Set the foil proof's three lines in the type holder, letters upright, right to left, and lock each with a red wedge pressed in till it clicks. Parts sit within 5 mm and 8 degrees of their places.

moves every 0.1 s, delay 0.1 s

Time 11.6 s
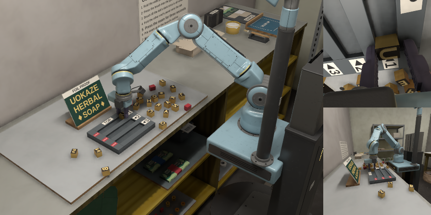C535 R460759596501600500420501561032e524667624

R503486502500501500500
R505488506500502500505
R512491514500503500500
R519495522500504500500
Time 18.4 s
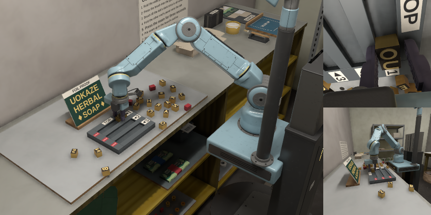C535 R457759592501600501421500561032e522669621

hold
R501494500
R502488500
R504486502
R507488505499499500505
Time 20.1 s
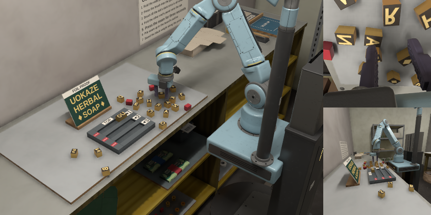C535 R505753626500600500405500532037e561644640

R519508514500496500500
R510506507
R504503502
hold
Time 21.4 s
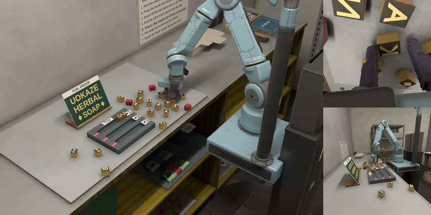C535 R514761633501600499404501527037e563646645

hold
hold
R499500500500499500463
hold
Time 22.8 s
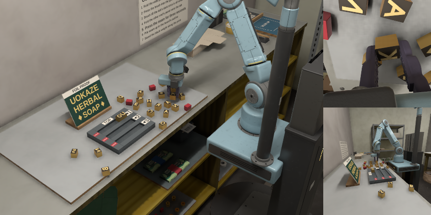C535 R514754633500600499404501527026e567643642

R485482490500503500500
R476490483500505500500
R466496475500506500500
R460498470500507500500
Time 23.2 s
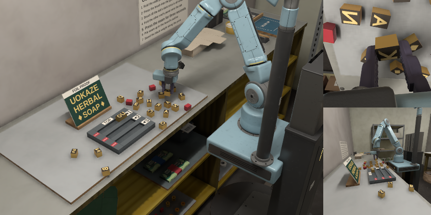C535 R506749627500600499405501532026e566642640

R457500468501508500500
R456500467501508500500e463518491
R456500467500508500500e464519490
R456500467500508500500
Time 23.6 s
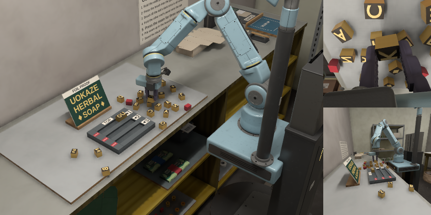C535 R488749613501600500409501542026e551648636

R456500467500508501500
R456500467500508501500
R457501469500508500500
R458502469500507500500
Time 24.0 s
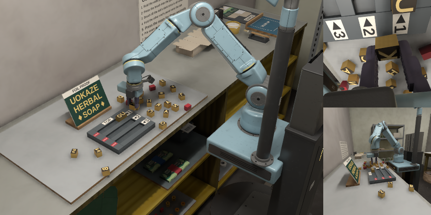C535 R466749597501600500416501555026e532660626

R464504473500506501500
R472504478500506501500
R482503487
R491503494
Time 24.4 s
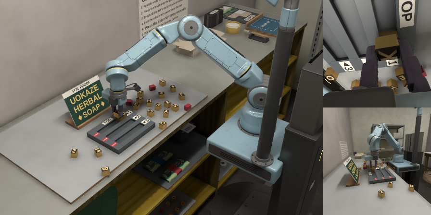C535 R454751588500600500421500561026e524667619

R497501499500501500500
R499500500
hold
hold
R500505500500499500500
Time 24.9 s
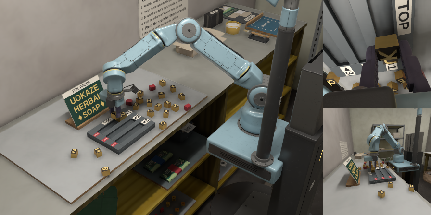C535 R453751587501600500421500562026e522669617

R500511500
R501512500
R501508500
R500507500
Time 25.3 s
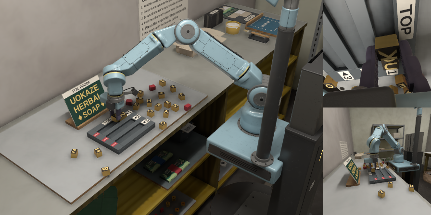C535 R453755587501600500421501561026e521670617

R500508501
R501506501
R501503501
R500501500
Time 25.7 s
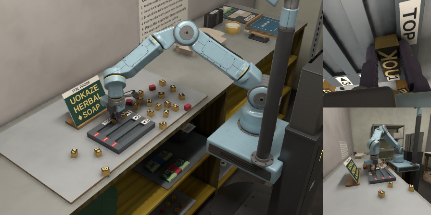C535 R453758587501600500421501561026e520672618

hold
R500500500
hold
R500500500500500500510
R500500500500500500506
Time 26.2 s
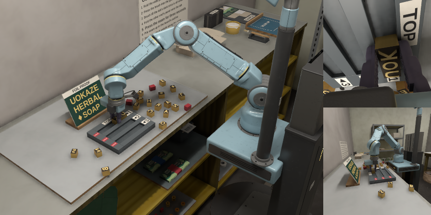C535 R453759587501600500421500561026e520672618

hold
hold
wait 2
R501494500
R502488500
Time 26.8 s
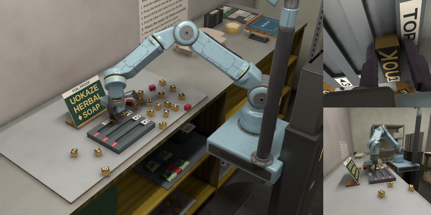C535 R453759587501600500421500561032e520672618

R504486500500502500500
R508488502500505500505
R518492506500511500500e513485507
R528495510500517500500
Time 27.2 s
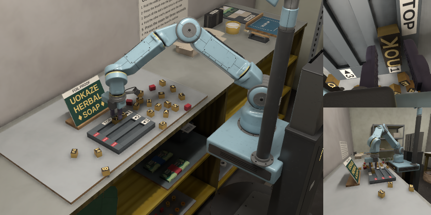C535 R456753588500600500424500565037e524666619

R539498513500524500500
R546499515500529500500
R550499516500531500500
R550500516500531499500
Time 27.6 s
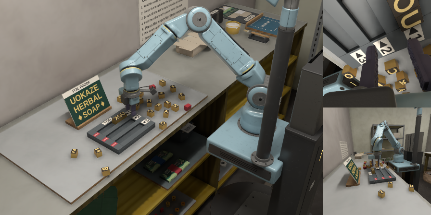C535 R471752593500600500449500586037e533657621

R550502516500531499500
R548504516500530500500
R542506514500526500500
R532508511500520499500
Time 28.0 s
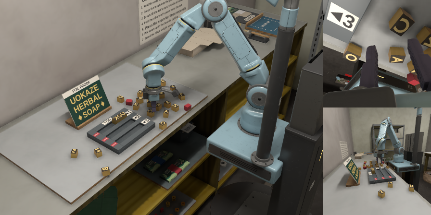C535 R492753600500600500493500600037e548645620

R520508506500512499500
R511506503500506500500
hold
hold
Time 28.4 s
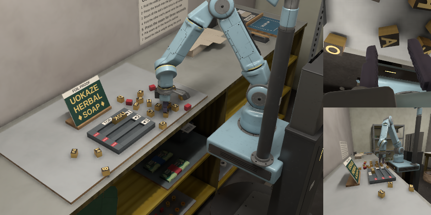C535 R502756604500600500514500599037e552642619

hold
hold
R500506500500501500500
R500512500501502500500
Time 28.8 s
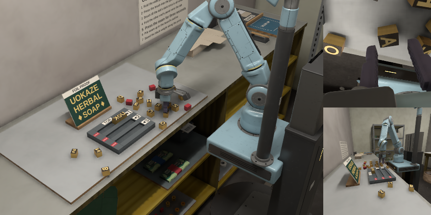C535 R503757604500600500515500599037e552643619

R500514500
R500513500
R500508501
hold
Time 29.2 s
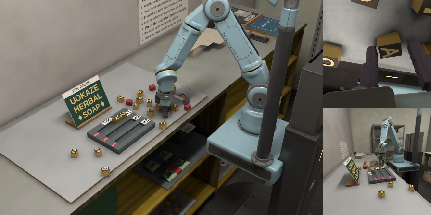C535 R503762604500600501516499599037e548645618

hold
R500500500500500500462
hold
hold
hold
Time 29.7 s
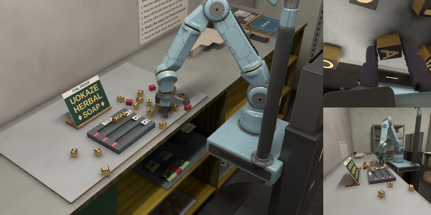C535 R503762604500600501516499599027e548645618

hold
hold
R500488499
R499476499
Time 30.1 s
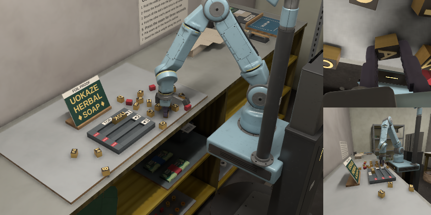C535 R503762604500600501516499599026e548645618

R498472499500499500500
R493475498499496499500
R482481494500490499500
R471490489500483500500
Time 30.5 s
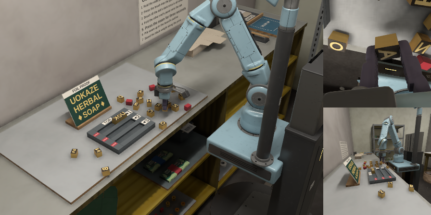C535 R500751603501600500511500599026e554642618

R458497483500476500500
R450499480500471500500
R446500479500469500500e460530505
R446500479499469500500
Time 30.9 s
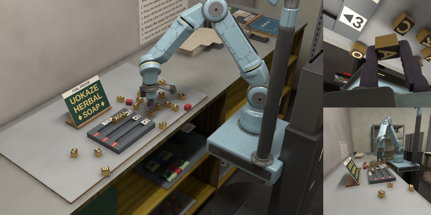C535 R484749596501600501479500598026e544648619

R446502480499469500500
R447503479500469500500
R454504482500473501500
R464504487500479501500
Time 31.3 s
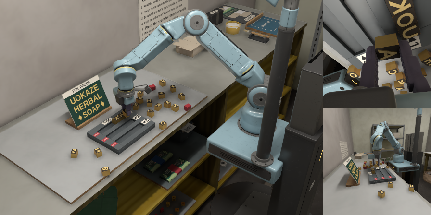C535 R461750587502600500437501577026e527663618

R477504492500487501500
R488503495500494500500
R496501499
R499500500500499500500
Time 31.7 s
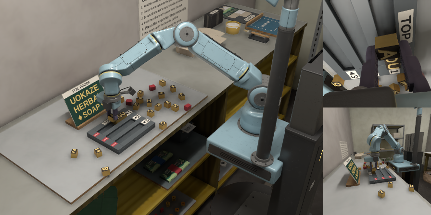C535 R450751583502600501421501562026e519672614

hold
hold
R500506500500500501500
R500511500
